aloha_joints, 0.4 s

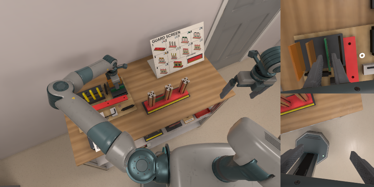R joints 108 47 -74 136 -60 100 -87, 380 -203 379, 0 0 -100, 0 -100 0, 128. L joints 99 56 -121 93 -86 66 -31, 611 427 83, 0 0 -100, -91 -41 0, 24. Torso joints 789. Base. Camera 24 229 1084, 46 3 -89, 1 -100 -3
[1.721, 0.969, -2.109, 1.617, -1.501, 1.152, -0.539, 0.19, 1.892, 0.826, -1.298, 2.372, -1.046, 1.750, -1.514, 1.00, 0.789, 0.000, 0.000, 0.000]

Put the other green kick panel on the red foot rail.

[1.680, 0.955, -2.111, 1.606, -1.520, 1.116, -0.528, 0.19, 1.892, 0.826, -1.299, 2.371, -1.046, 1.750, -1.515, 1.00, 0.789, 0.000, 0.000, 0.000]
